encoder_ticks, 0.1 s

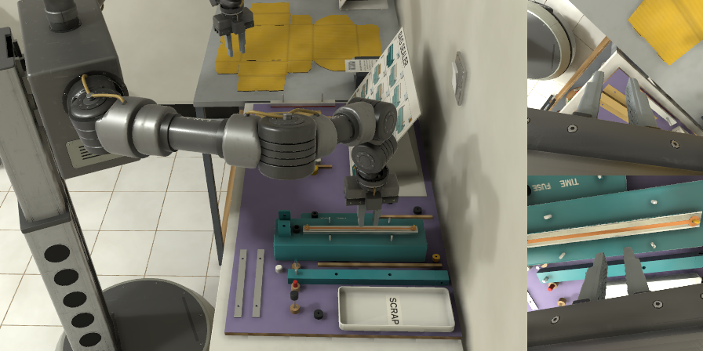R joints 98 45 -114 79 -71 11 52, 576 -415 933, 1 5 -100, 95 -30 0, 21. L joints -59 143 40 107 -55 14 70, 510 340 986, 0 0 -100, 99 11 0, 28. Torso joints 766. Base. Camera 60 -1338 1973, 22 73 -65, 94 -33 -6
3164,2558,749,2944,1243,2175,2637,21,1371,3671,2509,3269,1421,2211,2849,28,766,0,0,2048

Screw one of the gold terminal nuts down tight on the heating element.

3148,2531,762,2819,1242,2193,2850,21,1372,3671,2509,3268,1421,2212,2849,28,765,0,0,2048
